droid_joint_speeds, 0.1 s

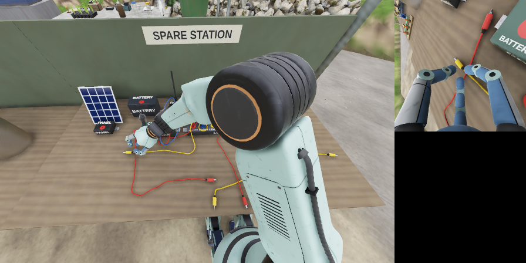R joints -37 27 104 74 31 61, 369 477 50, 0 73 -69, 0 -69 -73, 20, tips 0 -18 146, 16 9 146, -16 9 147. Torso joints 141. Base. Head -3 54. Camera 57 206 581, 58 -3 -81, -5 -100 0

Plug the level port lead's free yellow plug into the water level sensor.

[-0.13, 0.09, 0.14, 0.54, -0.26, -0.37, 0.86, 0.000, 0.000, 0.000, 0.000, 0.000, 0.000, 0.000, 0.000, 0.000, 0.000, 0.000, 0.000, 0.00, 0.00, 0.00]
